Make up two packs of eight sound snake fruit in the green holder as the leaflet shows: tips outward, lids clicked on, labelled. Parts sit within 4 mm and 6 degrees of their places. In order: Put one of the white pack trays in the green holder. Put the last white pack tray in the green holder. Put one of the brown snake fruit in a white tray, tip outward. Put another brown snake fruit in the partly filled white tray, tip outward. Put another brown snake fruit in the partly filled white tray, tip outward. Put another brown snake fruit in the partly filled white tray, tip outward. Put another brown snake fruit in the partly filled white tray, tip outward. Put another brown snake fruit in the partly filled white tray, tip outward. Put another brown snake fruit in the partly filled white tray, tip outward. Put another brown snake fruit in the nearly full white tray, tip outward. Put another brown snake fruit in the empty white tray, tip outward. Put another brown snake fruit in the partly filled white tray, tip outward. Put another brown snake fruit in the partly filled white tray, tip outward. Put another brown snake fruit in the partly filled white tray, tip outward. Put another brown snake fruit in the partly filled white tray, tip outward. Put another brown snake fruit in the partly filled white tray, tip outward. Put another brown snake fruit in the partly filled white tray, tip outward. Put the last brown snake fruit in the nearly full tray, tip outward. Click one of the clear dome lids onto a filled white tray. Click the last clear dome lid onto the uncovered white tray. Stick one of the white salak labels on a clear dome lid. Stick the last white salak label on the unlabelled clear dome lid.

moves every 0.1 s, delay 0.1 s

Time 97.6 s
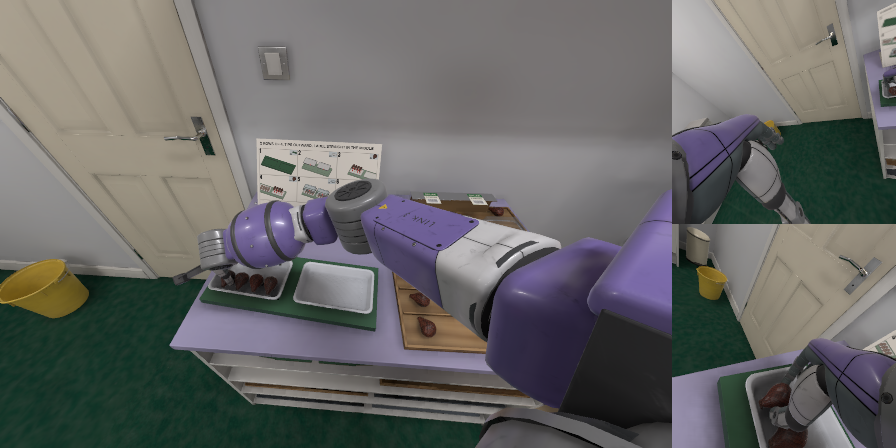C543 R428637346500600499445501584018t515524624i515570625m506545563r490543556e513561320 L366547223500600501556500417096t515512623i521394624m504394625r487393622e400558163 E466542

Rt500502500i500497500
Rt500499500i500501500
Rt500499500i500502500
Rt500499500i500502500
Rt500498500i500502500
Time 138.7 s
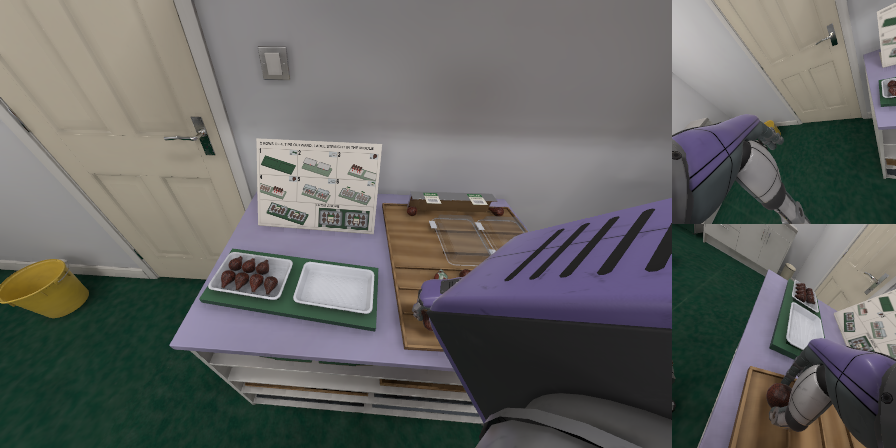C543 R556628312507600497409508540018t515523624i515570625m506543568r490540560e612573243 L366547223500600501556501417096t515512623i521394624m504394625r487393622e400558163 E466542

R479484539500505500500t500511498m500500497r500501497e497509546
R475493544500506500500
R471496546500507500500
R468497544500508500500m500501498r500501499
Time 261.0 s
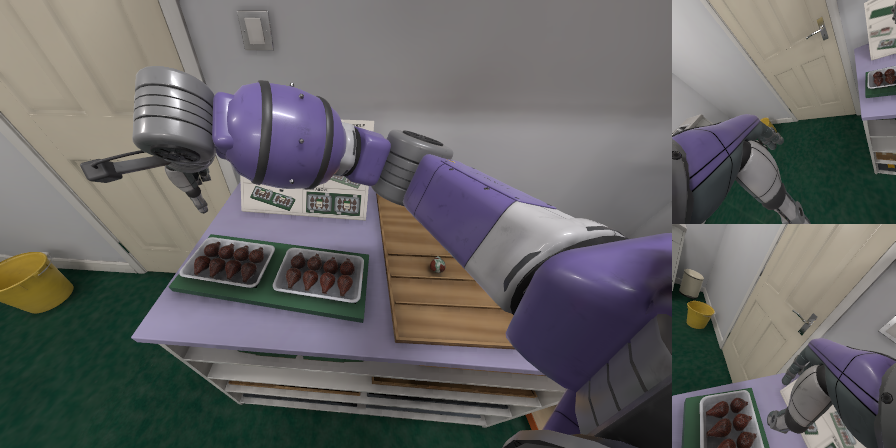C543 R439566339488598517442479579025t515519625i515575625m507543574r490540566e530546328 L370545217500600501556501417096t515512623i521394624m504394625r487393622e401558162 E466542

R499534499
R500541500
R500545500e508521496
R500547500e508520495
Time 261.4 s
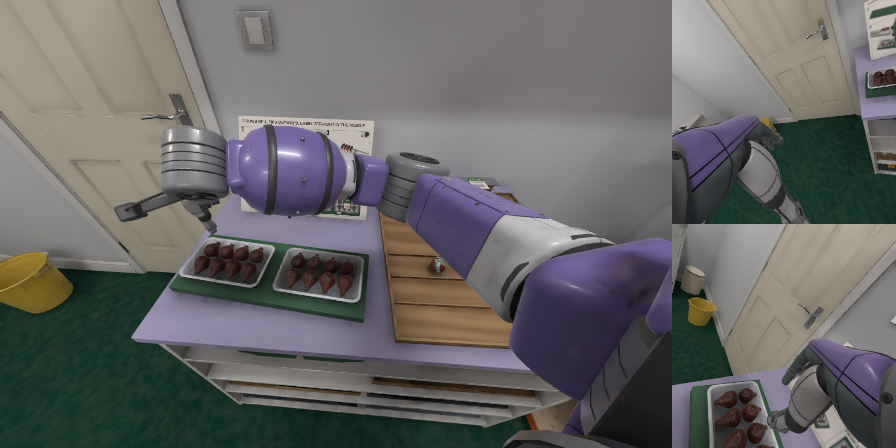C543 R439583339488598517442479579025t515519625i515575625m507543574r490540566e532555327 L370545217500600501556501417096t515512623i521394624m504394625r487393622e401558162 E466542

R500545500e506520494
R500542500e505520494
R500532500e504514496
R500522499e503510497
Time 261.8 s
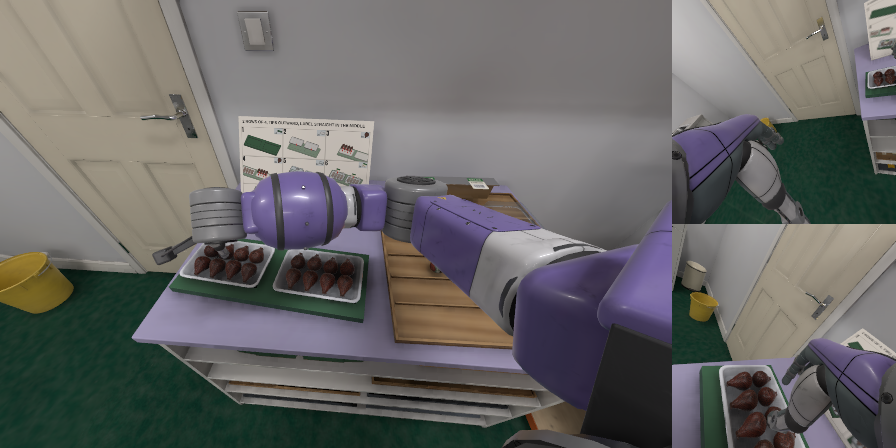C543 R439600339488598517442479579025t515518625i515575625m507543574r490540566e534562324 L370545217500600501556501417096t515512623i521394624m504394625r487393622e401559162 E466542

R500510499
hold
hold
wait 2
R500509501
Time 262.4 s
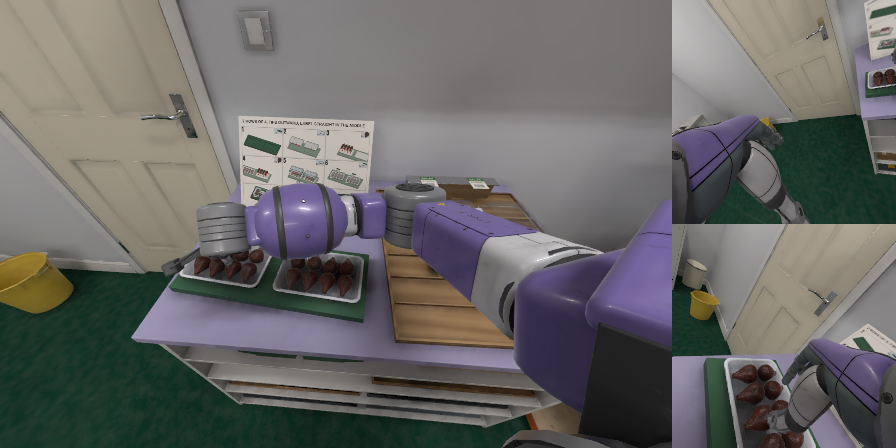C543 R439603338488598517442479579025t515518625i515575625m507543574r490540566e534564324 L370545217500600501556501417096t515512623i521394624m504394625r487393622e401558162 E466542

R500518501
R501524500
R501523500
R501520500
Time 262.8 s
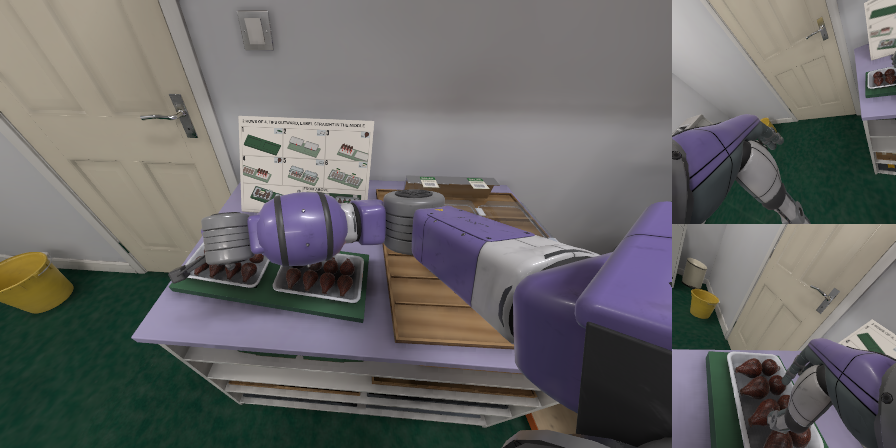C543 R439610339488598517442479579025t515519625i515575625m507543574r490540566e535568322 L370545217500600501556501417096t515512623i521394624m504394625r487393622e401558162 E466542

R500515500
R500511500
R500510500
R500506500
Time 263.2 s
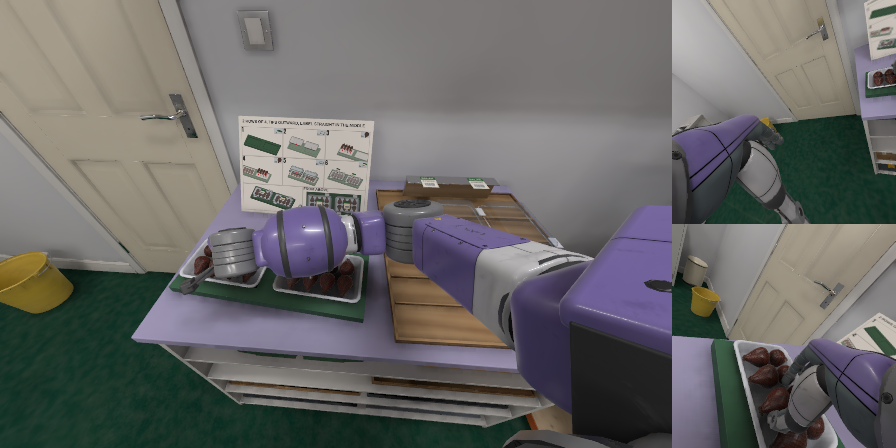C543 R439616339488598517442479579025t515518625i515575625m507543574r490540566e535571321 L370545217500600501556501417096t515512623i521394624m504394625r487393622e401558162 E466542

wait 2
Rt500503500i500497500
Rt500505500i500495500
Rt500505500i500495500
Rt500501500i500499500
Rt500504499i501495499m500500499r500500499
Rt500509498i501491498m500500497r500500497
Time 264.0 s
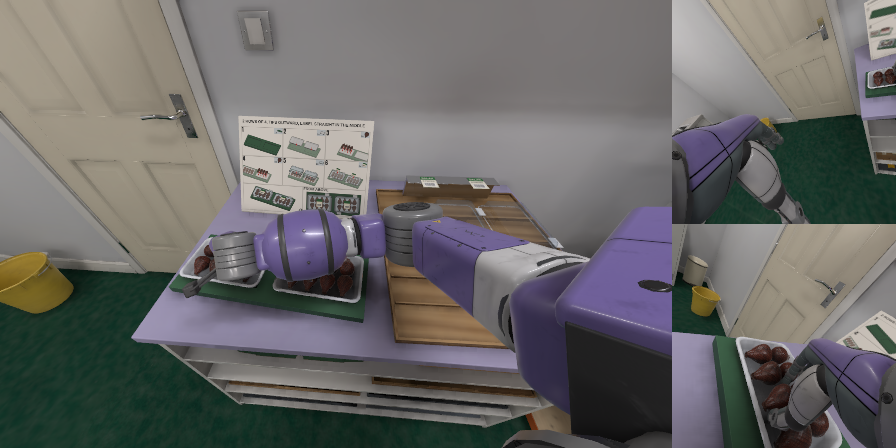C543 R439617339488598517442479579022t515521625i515572626m507543574r490540566e535571320 L370545217500600501556501417096t515512623i521394624m504394625r487393622e401558162 E466542

Rt500512498i501488498
Ri501489498m500500497r500500497
Rt501512498i501489498m500500497r500500497
Rm500500497r500500497
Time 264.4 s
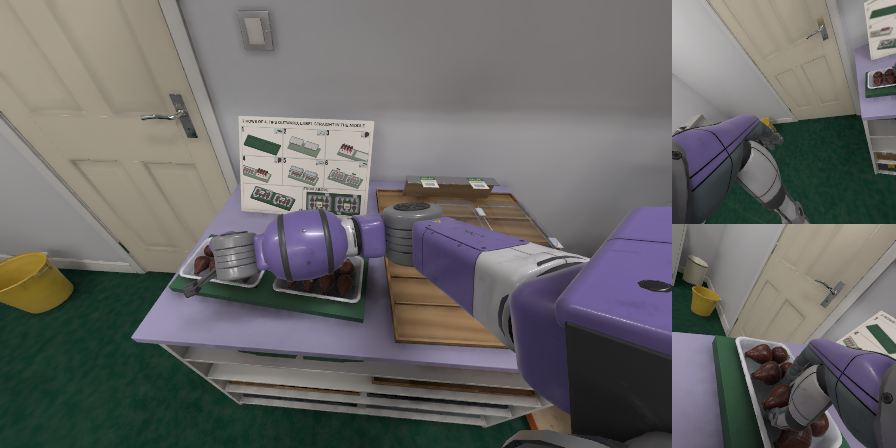C543 R439617339488598517442479579019t515523624i515570625m507543570r490540562e535571320 L370545217500600501556501417096t515512623i521394624m504394625r487393622e401558162 E466542

Rm500500497r500500497
Rm500500497r500500497
hold
R499500500m500500497r500501498
hold
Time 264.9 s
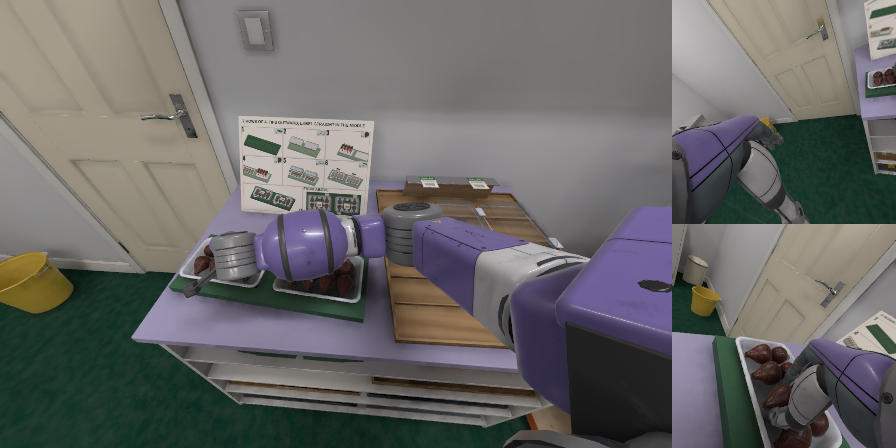C543 R439617339488598517442479579018t515523624i515570625m507543566r490540558e535571320 L370545217500600501556501417096t515512623i521394624m504394625r487393622e401558162 E466542

hold
Rm500501498r500501499
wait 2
R500499499m500501499r500501499
R500498499500502501500
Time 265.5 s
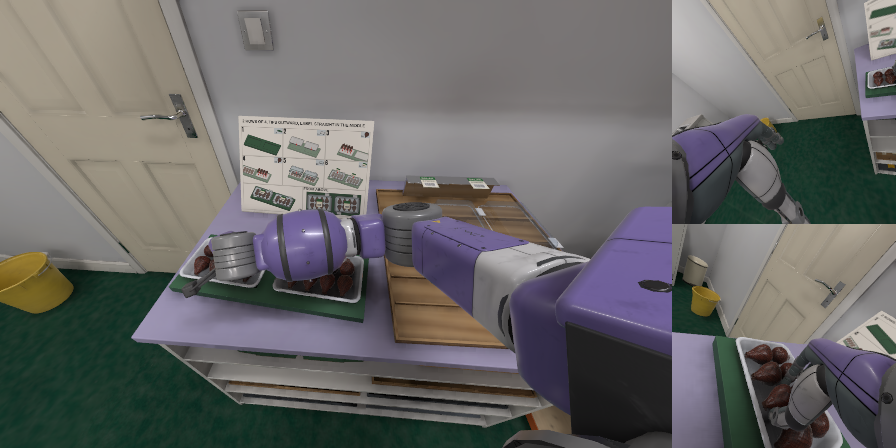C543 R439617339488598517442479579019t515523624i515570625m507544563r490542557e535571320 L370545217500600501556501417096t515512623i521394624m504394625r487393622e401558162 E466542

R500498500500504501500
R500500500500506500500e494499499
R500502500
R500503500500502500500
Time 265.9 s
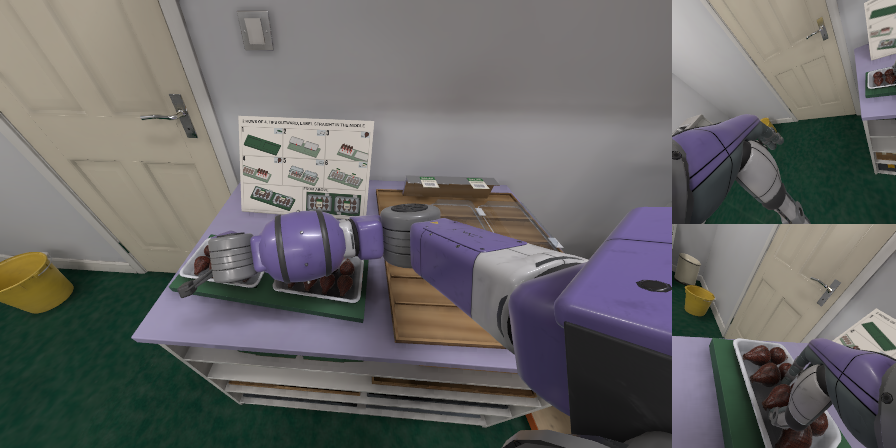C543 R439617339488598518447479582019t515523624i515570625m507545562r490543556e533571320 L369545217500600501556501417096t515512623i521394624m504394625r487393622e401559162 E466542

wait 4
Rt500508498i501492498
Rt500503500i500497500
Rt500499500i500501500
Rt500498500i500501500
Rt500498500i500502500
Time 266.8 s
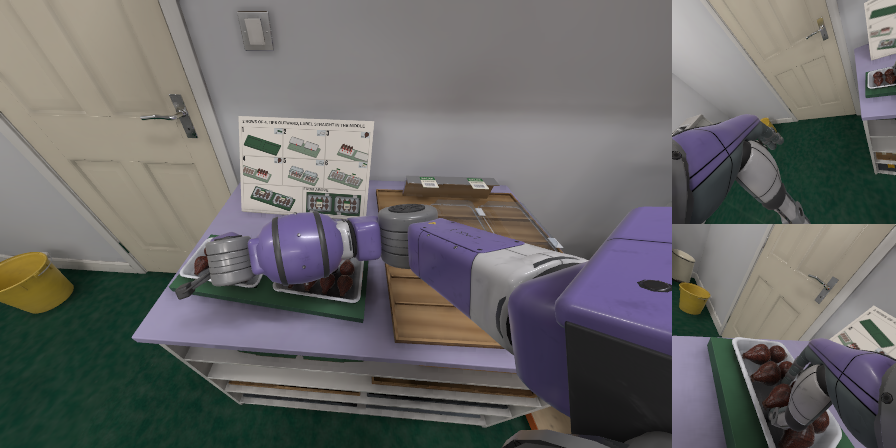C543 R439618339488598518448479583022t515521624i514573625m507545562r490543556e533571320 L369545217500600501556501417096t515512623i521394624m504394625r487393622e401559162 E466542

Rt500498500i500502500
Rt500498500i500502500
Rt500498500
R500499500m500499505r500499504
R500494499m500499506r500498506
R500489498m500500506r500498507
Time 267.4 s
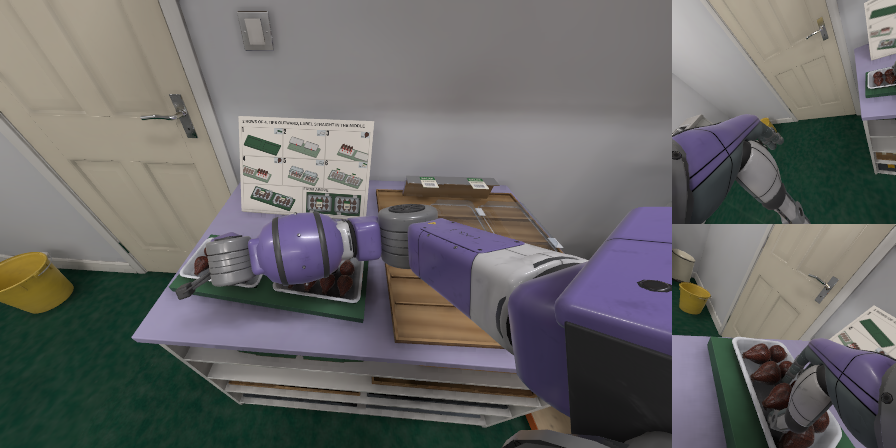C543 R439617338488598518448479583025t515519624i514575625m507544566r490541559e533571320 L369545217500600501556501417096t515512623i521394624m504394625r487393622e401559162 E466542

R501482499m499500506r500499505
R501477500m499500505r500500504
R501472504498500499500m500499505
R501471510496499497500m500500502e498480509
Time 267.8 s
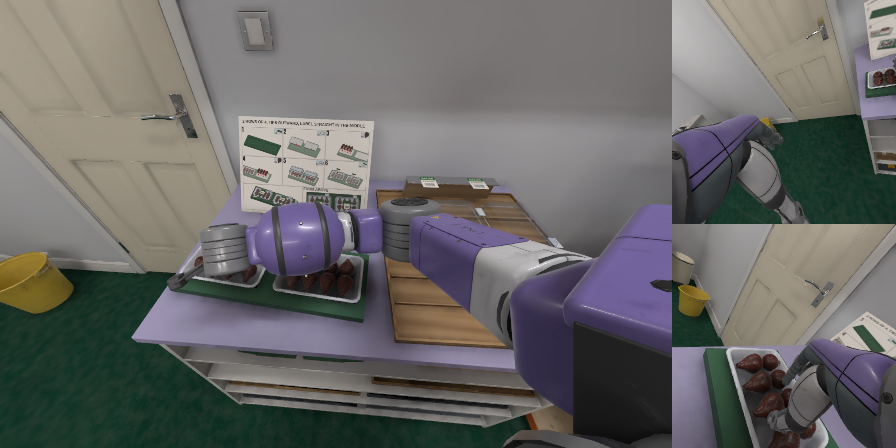C543 R439608339489598517448480583025t515519625i515575625m506544573r490540565e533568322 L369545217500600501556501417096t515512623i521394624m504394625r487393622e401559162 E466542

R501480524492497494500m500500502
R502493533489496492500
R502501530490496494500
R501502520493497496500
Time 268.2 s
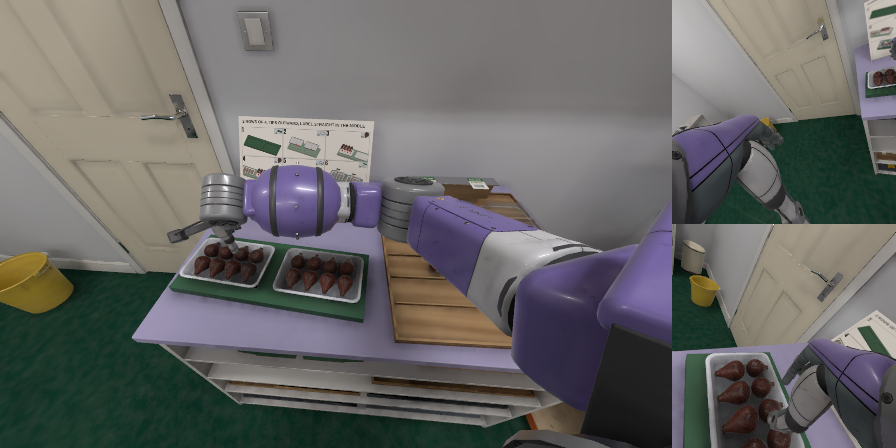C543 R441603349497600503443496582025t515519625i515575625m506543574r490541566e532560325 L369545217500600501556501417096t515512623i521394624m504394625r487393622e401559162 E466542

R501502510
R500501503499500499500
hold
hold
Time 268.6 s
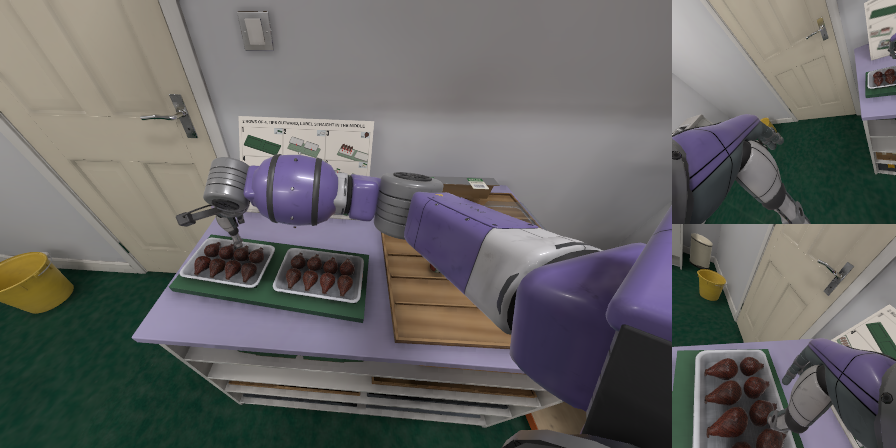C543 R441604352500600500442500581025t515519625i515575625m506543574r490541566e531559325 L369545217500600501556501417096t515512623i521394624m504394625r487393622e401559162 E466542

R512498498
R525496496
R538496494
R546497493e546497504
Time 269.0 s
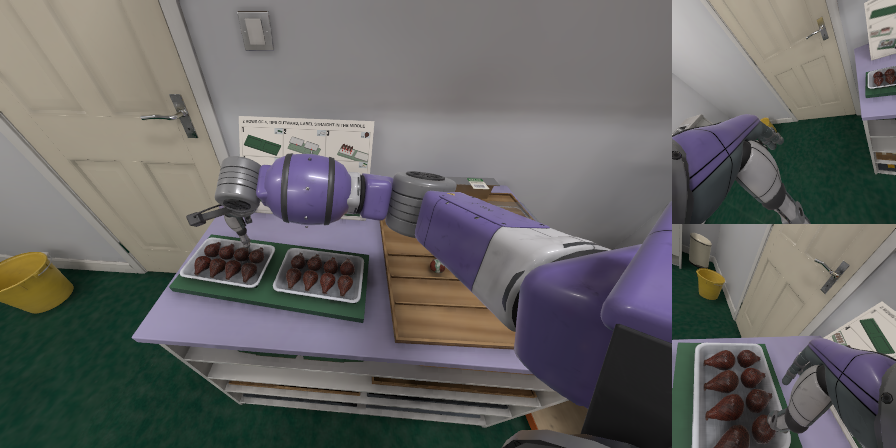C543 R450602350499600500442499581025t515519625i515575625m506543574r490541566e540560326 L369545217500600501556501417096t515512623i521394624m504394625r487393622e401559162 E466542

R550498492e551495502
R551500491
R550503491
R546504492
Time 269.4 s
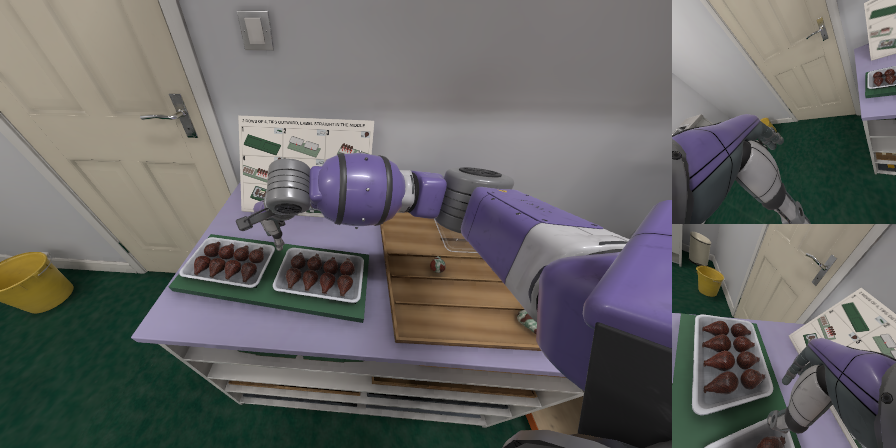C543 R471602346499600501442499582025t515519625i515575625m506543574r490541566e562558325 L370545217500600501556501417096t515512623i521394624m504394625r487393622e401558162 E466542

R536505494
R524503496
R512502498
hold
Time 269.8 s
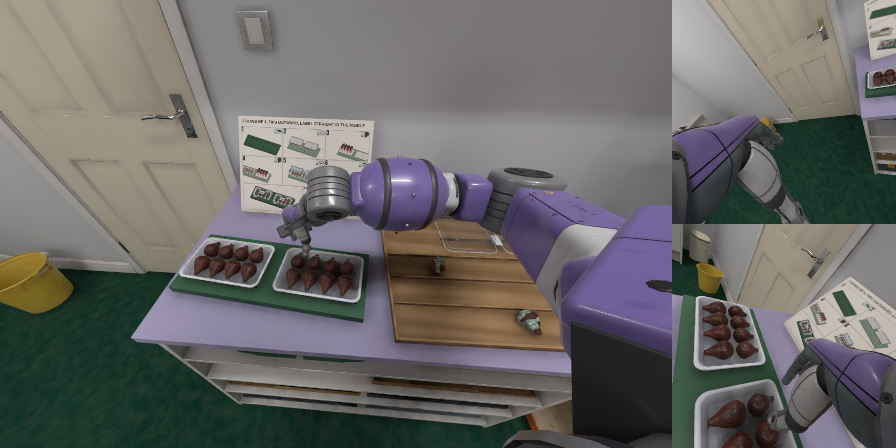C543 R483603344499600500442499581025t515519625i515575625m506543574r490541566e573556322 L370545217500600501556501417096t515512623i521394624m504394625r487393622e401558162 E466542

hold
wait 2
Rt500494501i500509500m500501505r500500502
Rt499476500i501527496m499511523r499501516
Rt500458492i501543488m497546540r497525542
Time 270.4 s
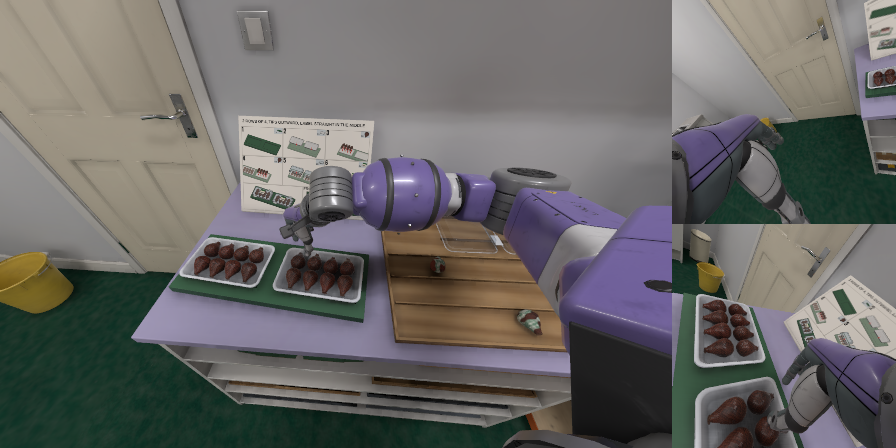C543 R483604344500600500442500581031t515516625i515580626m506544577r490540567e573556322 L370545217500600501556501417096t515512623i521394624m504394625r487393622e401558162 E466542

Rt499455484i503540485m498577530r496561546
Rt500467482i503524489m499575509r497587520
Rt499484488i504514491r500567497
Rt501495494i504507495
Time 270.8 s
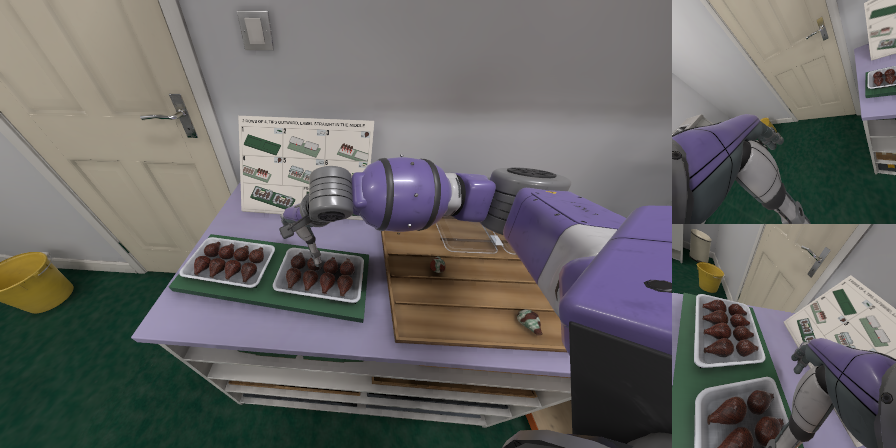C543 R483604344500600500442500581096t514466610i518624611m504622613r486612614e573556322 L370545217500600501556501417096t515512623i521394624m504394625r487393622e401558162 E466542

Rt501499498r501510494
R502500500t501503502i501496504m500497503r500498502
R509499503500504500500t500504504m500495504r500496504
R517499506500510500500t500504504i500494504m500495504
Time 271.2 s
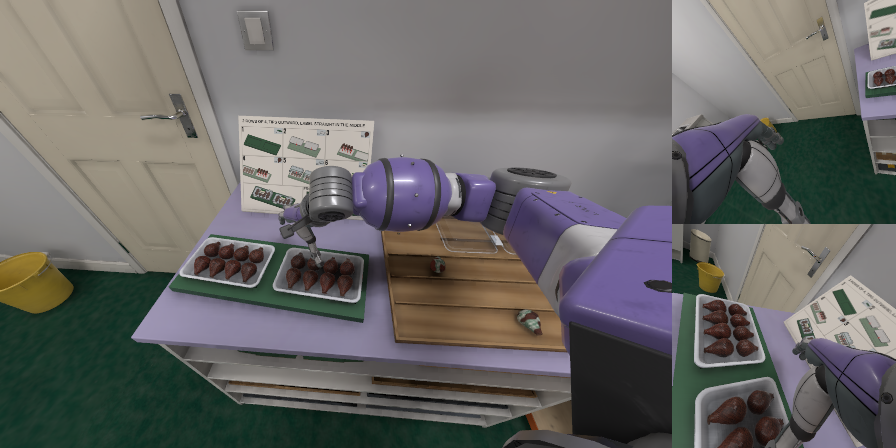C543 R483603344500600500442500582096t515465608i521628610m504628610r487628606e574556322 L370545217500600501556501417096t515512623i521394624m504394625r487393622e401558162 E466542

R525499508500515500500t500504504i500497502r500497503
R531498510500517500500t500501500i500497502m500499500
R534498511500519500500i500500501m500499501r500499501e518489494
R534498511500519500500t500500499
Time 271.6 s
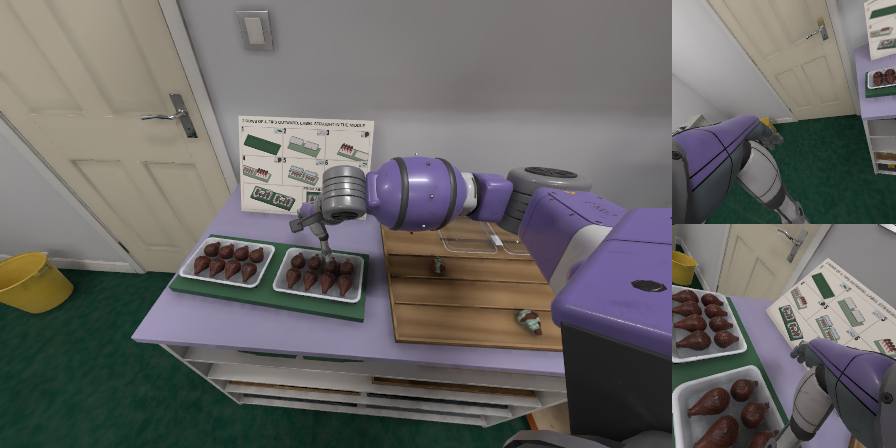C543 R495603348499600500462500592096t515469611i521623613m504624613r487624610e581553319 L370545217500600501556501417096t515512623i521394624m504394625r487393622e401558162 E466542

R533498511500519499500t500503502i500498501m500498501
R533500510500519499500t500501502i500499500m501500500
R533499511500519500500t500501501i500498501m500499500
R533499511500518500500t500498499i500502499m500501500
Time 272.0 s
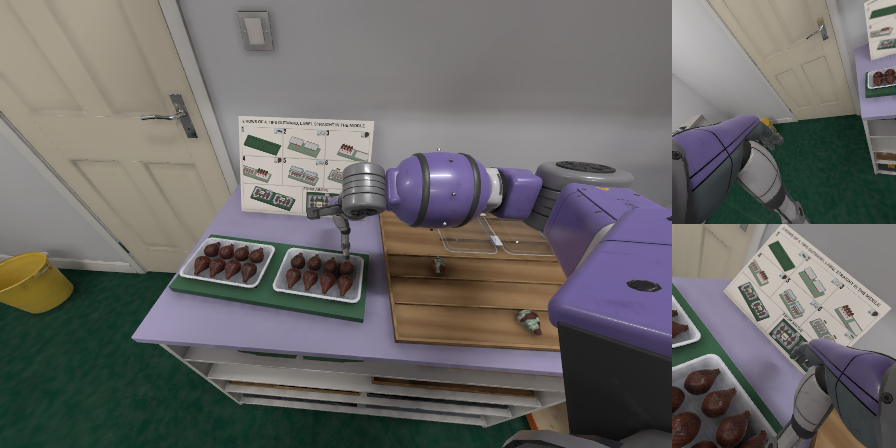C543 R509602353500600500490499599096t515470612i521622614m504623614r487624610e588550316 L370545217500600501556501417096t515512623i521394624m504394625r487393622e401559162 E466542

R534499511500519499500t500499500
R534499511500519499500
R534500511500519500500
R534500511500519500500
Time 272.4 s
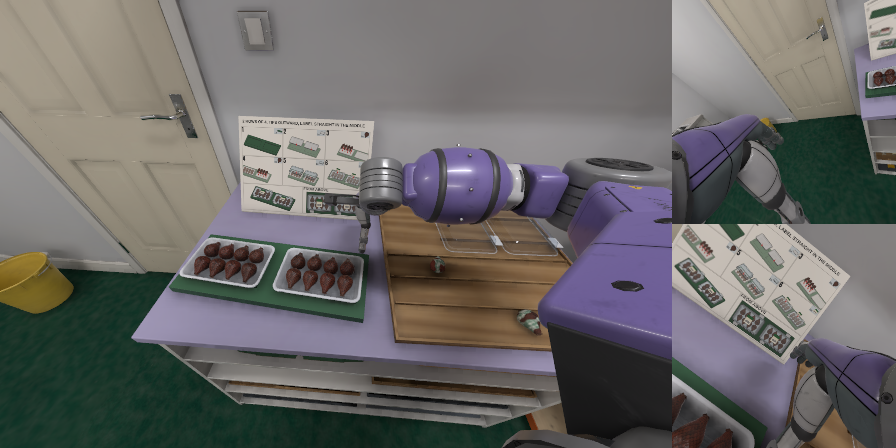C543 R524602357500600500517500598096t515470612i521623613m504624614r487624610e593547313 L370545217500600501556501417096t515512623i521394624m504394625r487393622e401559162 E466542

R533500511500518500500
R533500511500518499500
R534500511500519499500
R533501510500519500500
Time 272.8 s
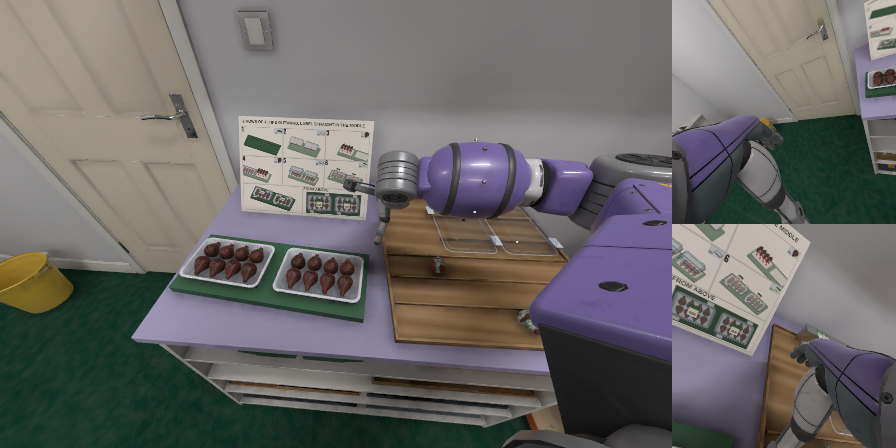C543 R538602362500600500544500590096t515469613i521623613m504624614r487624610e597545310 L370545217500600501556501417096t515512623i521394624m504394625r487393622e401559162 E466542

R534501511500519500500
R534501511500519500500
R534501511500519499500
R533501511500519499500
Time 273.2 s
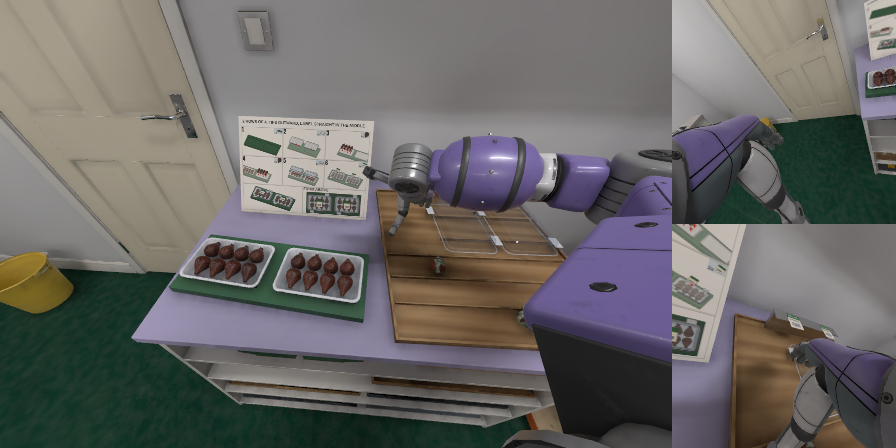C543 R552602366500600500567500574096t515469613i521623613m504624614r487624610e600543308 L370545217500600501556501417096t515512623i521394624m504394625r487393622e401559162 E466542

R533501511500519500500
R533501511500519500500
R534502511500519500500
R534502510500519499500
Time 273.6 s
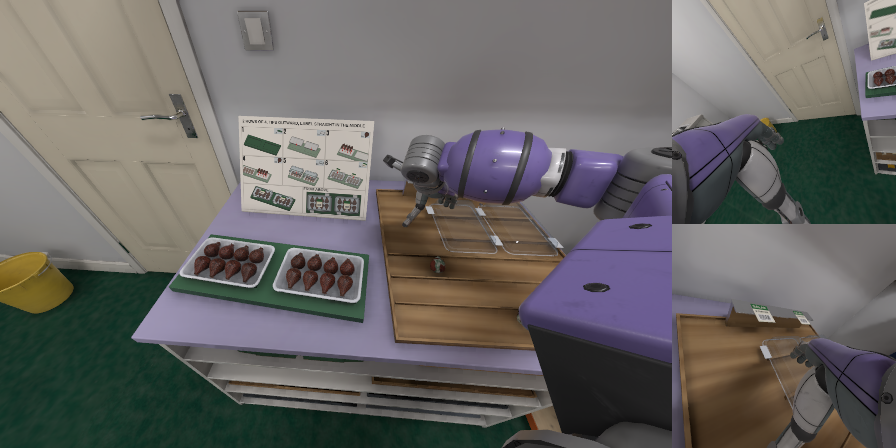C543 R567603371500600500585500552096t515469613i521623613m504624614r487624610e601542308 L370545217500600501556501417096t515512623i521394624m504394625r487393622e401559162 E466542

R534502510500519499500
R534502511500519500500
R533503511500518500500e497499503
R533503511500518499500
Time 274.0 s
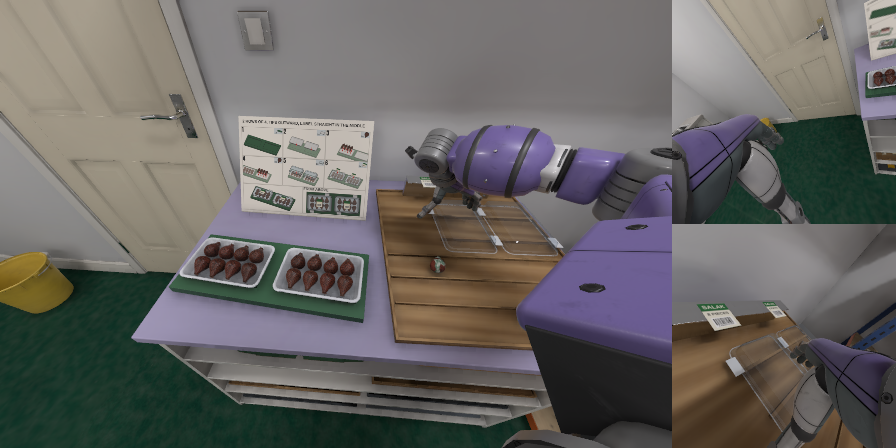C543 R581604375499600500596501527096t515469613i521623613m504624614r487624610e600542308 L370545217500600501556501417096t515512623i521394624m504394625r487393622e401559162 E466542

R533502511501519499500
R531503510500518500500
R526502508500514500500
R517502506501509499500
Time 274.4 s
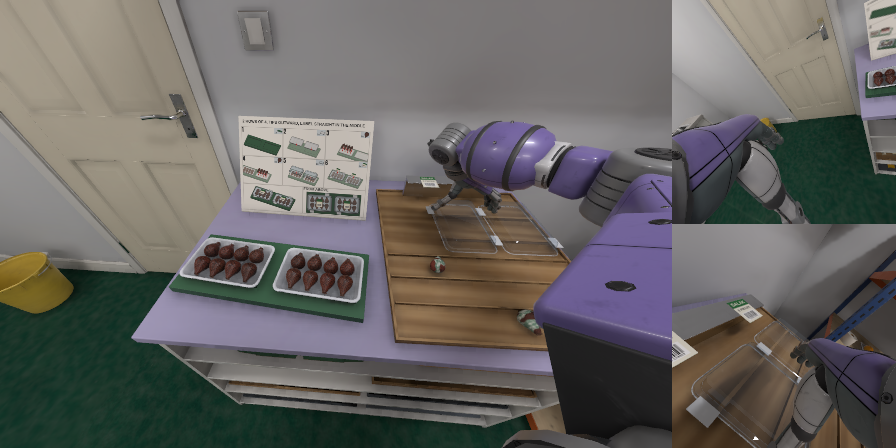C543 R595605380499600499600501500096t515469613i521623613m504624614r487624610e597544311 L370545217500600501556501417096t515512623i521394624m504394625r487393622e401559162 E466542

R509501503501505499500
R502500501
hold
hold
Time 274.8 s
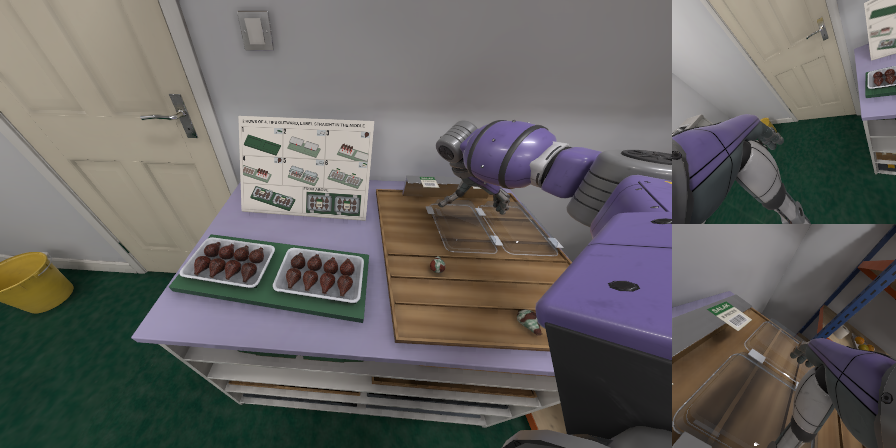C543 R598605381500600500600500494096t515469613i521623613m504624614r487624610e596545311 L370545217500600501556501417096t515512623i521394624m504394625r487393622e401559162 E466542

hold
Re500496501
hold
Re500492501
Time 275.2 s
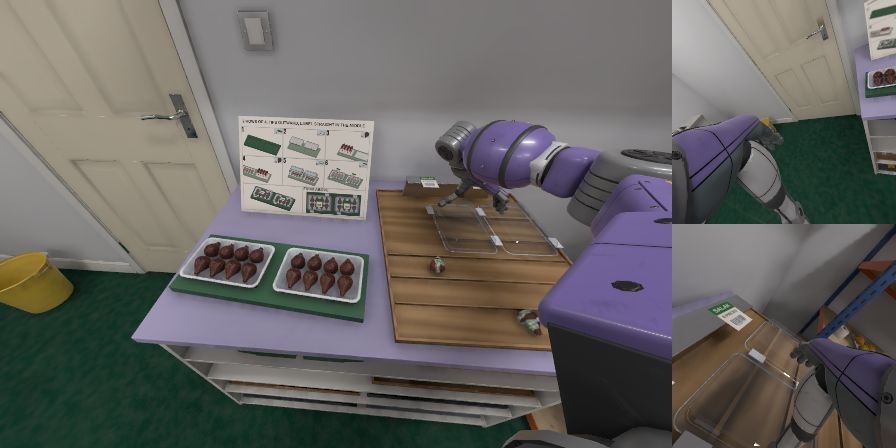C543 R598605381500600500600500494096t515469613i521623613m504624614r487624610e596544312 L370545217500600501556501417096t515512623i521394624m504394625r487393622e401558162 E466542

hold
Re499490503
hold
Re499492502
